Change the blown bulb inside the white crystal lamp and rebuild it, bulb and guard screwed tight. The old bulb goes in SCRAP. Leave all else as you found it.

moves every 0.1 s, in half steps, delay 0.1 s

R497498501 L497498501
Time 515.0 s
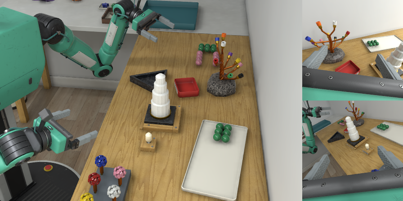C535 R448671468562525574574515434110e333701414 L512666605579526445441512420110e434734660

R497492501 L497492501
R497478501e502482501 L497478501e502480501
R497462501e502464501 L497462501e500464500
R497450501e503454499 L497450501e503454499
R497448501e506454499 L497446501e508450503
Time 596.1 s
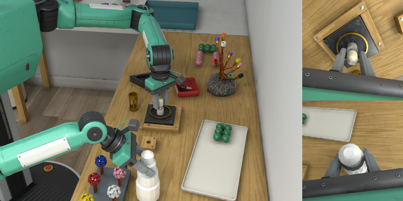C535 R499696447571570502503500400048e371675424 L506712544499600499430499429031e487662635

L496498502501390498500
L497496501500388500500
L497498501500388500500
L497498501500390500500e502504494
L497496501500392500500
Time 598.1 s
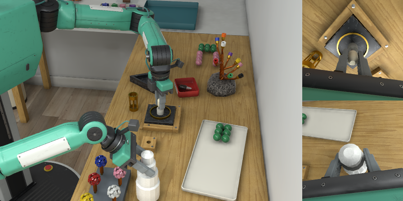C535 R499696447571570502503500400048e371675423 L506712544500600500536500407020e486664635

L497498501500610500500
L497498501500608500500e503490495
L497498501500608500500
L497498501500608500500
L497498501500608500500
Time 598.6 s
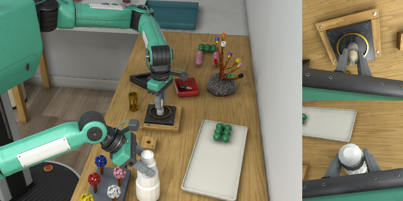C535 R499696447571570502503500400048e371675424 L506712544500600500439500421020e487662635

L497498501500610500500
L497498501500610500500
L497498501500608500500
L497498501500608500500e503490495
L497498501500608500500
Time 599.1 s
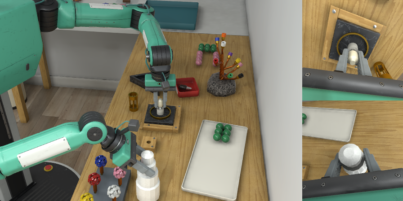C535 R499696447571570502503500400048e371675424 L506712544500600500400500510020e487661635

L497498501500608500500
L497498501500608500500
L496498499500610500500
L496498499500610500500
L497498501500608500500
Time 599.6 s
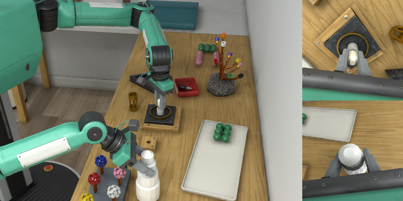C535 R499696447571570502503500400048e371675424 L506713544500600499456501590020e487659635

L497498501500610500500
L497498501500610500500e503488495
L497498501500608500500
L497498501501602498500
L497498501501564498500
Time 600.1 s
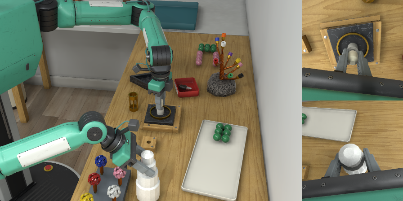C535 R499696447571570502503500400048e371675424 L506713544500600499553501585020e487657636

L497498501500522500500
hold
hold
L496498502500500500511
hold
hold
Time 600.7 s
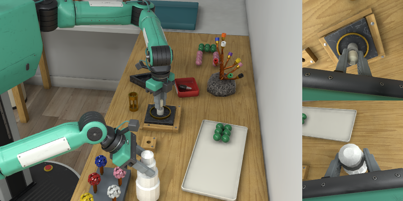C535 R499696447571570502503500400048e371675424 L506713544500600499568501573022e487657636

hold
L496496499501492498500
L497496498501454498500
L498496499500412500500
L497498501500392500500
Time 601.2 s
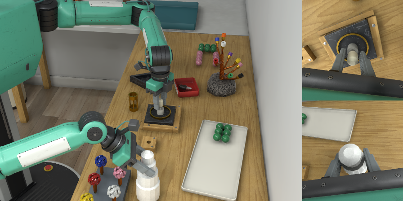C535 R499696447571570502503500400048e371675424 L506713544500600500557500582031e487657635

L497498501500390500500
L497496501500390500500
L497498501500388500500
L497498501500388500500e502502494
L497496501500390500500
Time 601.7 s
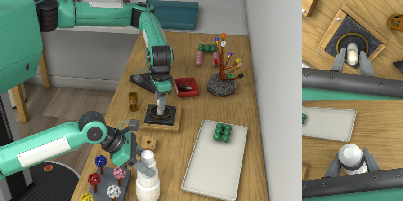C535 R499696447571570502503500400048e371675424 L506713544499600500459500591031e487659635

L497496501501388498500
L496498499501388498500
L496498499498390499500
L497498501498390499500
L496496502500388500500
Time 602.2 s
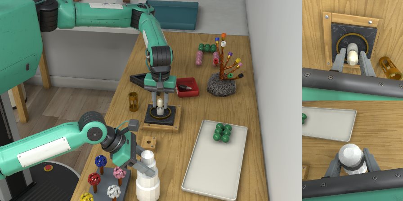C535 R499696447571570502503500400048e371675424 L506713544500600499401500511031e487660635

L497496501500388500500
L497498501500388500500e502502494
L497498501500388500500
L497496501500388500500
L496496499500388500500
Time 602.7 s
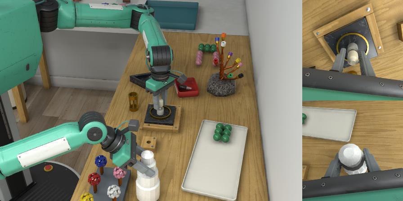C535 R499696447571570502503500400048e371675423 L506713544500600499441499420031e487662636

L497498501500390500500
L497498501500390500500
L497498501502388501500
L497498501502392501500
L497496501501408498500
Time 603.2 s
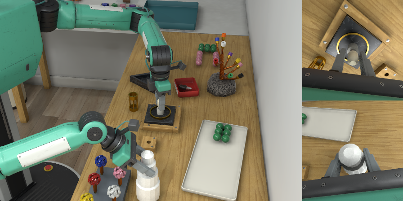C535 R499696447571570502503500400048e371675423 L506713544500600499539499408031e486665635

L497496501501432498500e502500494
L496498499500462500500
L497498501
hold
L497496501500500500480
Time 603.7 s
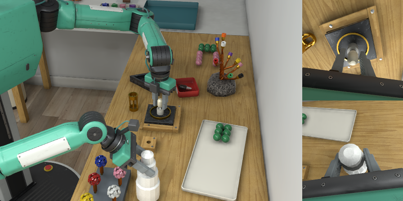C535 R499696447571570502503500400048e371675424 L506713544500600499580500440031e486665635

hold
hold
hold
L497498501500508500500
L497498501500546500500
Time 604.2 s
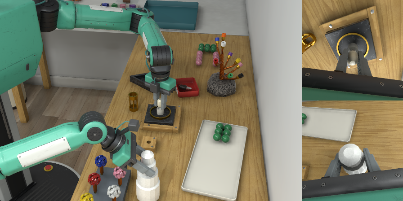C535 R499696447571570502503500400048e371675424 L506713544500600499580500440020e486665635

L497498501498586499500
L497498501498606499500
L497498501500608500500
L497498501498608499500
L497498501498608499500
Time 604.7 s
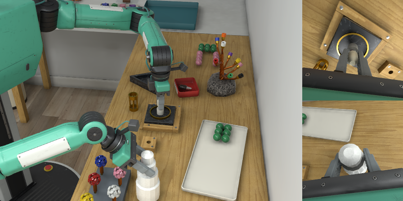C535 R499696447571570502503500400048e371675423 L506713544500600500509500400020e486664635

L497498501500610500500
L497498501498610499500e503490495
L497498501498610499500
L497498501500608500500
L497498501500608500500
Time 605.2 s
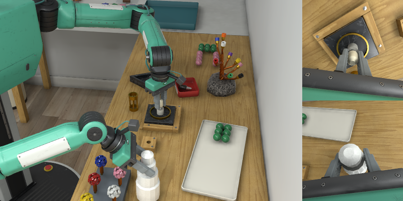C535 R499696447571570502503500400048e371675424 L506713544500600500420500440020e487662635

L497498501500610500500
L497498501500610500500
L497498501500608500500
L497498501500608500500e503490495
L497498501500610500500
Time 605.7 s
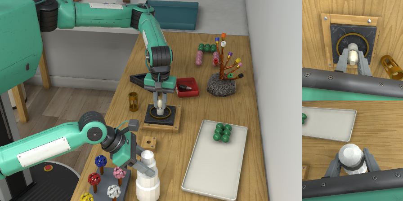C535 R499696447571570502503500400048e371675424 L506713544500600500407500536020e487661635

L497498501500610500500
L497498501500608500500
L497498501500608500500
L497498501500608500500
L497498501500610500500
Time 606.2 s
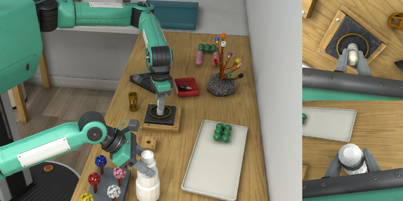C535 R499696447571570502503500400048e371675424 L506713544500600499482501598020e487659636

L497498501500610500500
L497498501500610500500
L497498501501600498500e503488495
L497498501501564498500
hold
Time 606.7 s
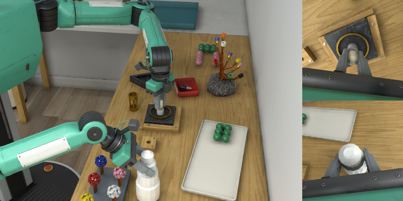C535 R499696447571570502503500400048e371675424 L506713544500600499570500572020e487657636

hold
L497498501500500500500
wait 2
L497498501501500498511
hold
L497498501500500500500
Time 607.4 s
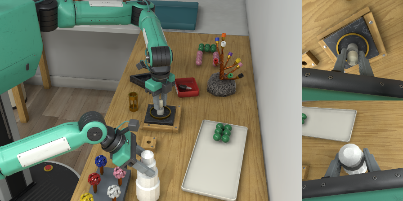C535 R499696447571570502503500400048e371675424 L506713544500600500573500568031e487656636

hold
L497496501500492500500
L496496499500454500500
L496498499500412500500
L497498501500394500500
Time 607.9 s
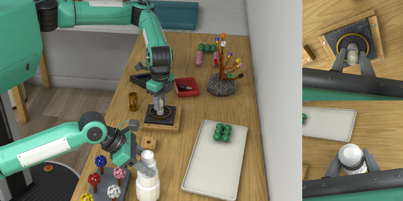C535 R499696447571570502503500400048e371675424 L506713544500600500555500584031e487657635

L497496501500390500500
L497496501500388500500
L497498501500388500500
L496498502500388500500
L496496499500388500500
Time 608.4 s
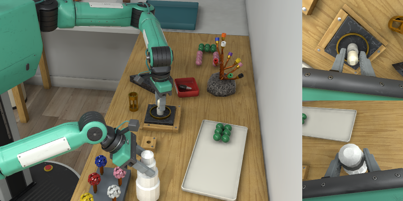C535 R499696447571570502503500400048e371675424 L506714544500600500456500590031e487659635

L496496499500388500500e502502494
L497498501500390500500
L497498501501388498500
L497498501501388498500
L497498501500388500500
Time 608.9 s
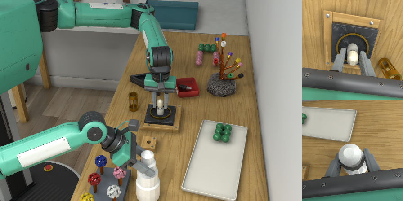C535 R499696447571570502503500400048e371675423 L506713544500600500400500507031e487660635

L497496501500388500500
L497496501500390500500
L497498501500390500500e501504496
L497498501500388500500
L497496501501388498500
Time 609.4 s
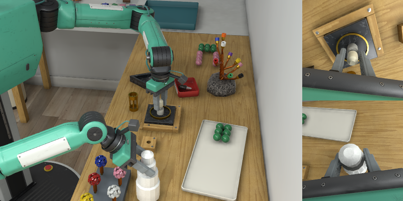C535 R499696447571570502503500400048e371675424 L506713544499600499443499418031e486662635

L496498499501390498500
L496498499500388500500
L497496501500388500500
L497496501500392500500e501504496
L497496501500410500500
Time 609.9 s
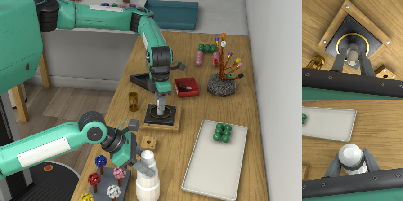C535 R499696447571570502503500400048e371675424 L506713544500600499542499409031e486665635

L497498501500432500500
L497498501500462500500
hold
hold
L497498501501500498480
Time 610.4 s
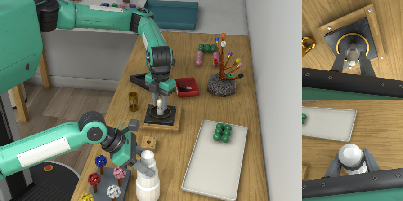C535 R499696447571570502503500400048e371675424 L506713544500600499576500435031e486665635

hold
hold
hold
L497496501500508500500
L497496501500546500500
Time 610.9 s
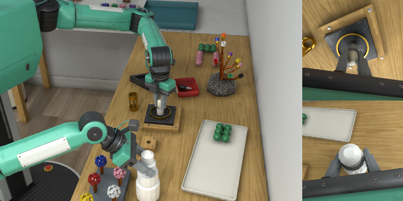C535 R499696447571570502503500400048e371675424 L506713544500600499575499434020e486665635

L497496501500588500500
L497498501500606500500
L497498501500610500500
L497498501500610500500
L497498501500610500500
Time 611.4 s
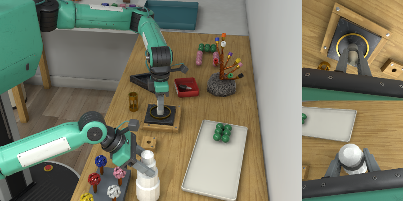C535 R499696447571570502503500400048e371675424 L506714544500600499501499400020e486664635

L497498501500610500500e504488493
L497498501500610500500
L497498501500612500500
L497498501500612500500
L497498501500610500500
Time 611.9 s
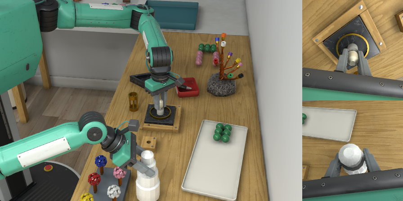C535 R499696447571570502503500400048e371675424 L506714544500600499414499448020e487662635

L497498501500610500500
L497498501500610500500
L497498501500612500500
L497498501500612500500
L497498501500610500500e503490495
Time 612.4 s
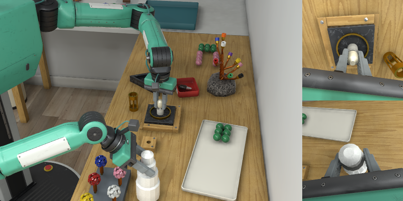C535 R499696447571570502503500400048e371675424 L506714544500600500412500547020e487661635

L497498501500610500500
L497498501500610500500
L497498501500610500500
L497498501500608500500
L497498501500588500500
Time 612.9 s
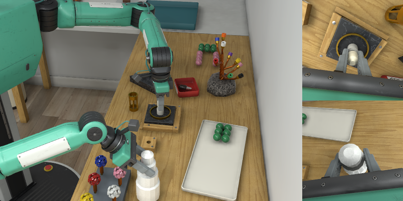C535 R499696447571570502503500400048e371675424 L506714544500600500495500600020e487659635

L497498501500564500500
L497498501500536500500
hold
hold
L494496501500502500515
